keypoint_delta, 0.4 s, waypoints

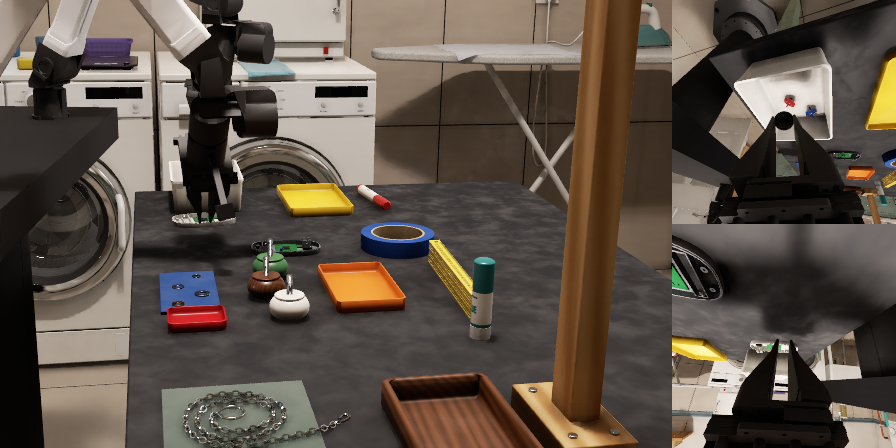R -193 397 1421, -16 78 60, -96 0 -26, 13. L -230 340 1717, -15 92 -36, 99 16 -1, 23. Camera 443, 0 27 96, 100 -2 0

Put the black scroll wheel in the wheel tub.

R500497499502503498510502503 L498516498483500503503501503
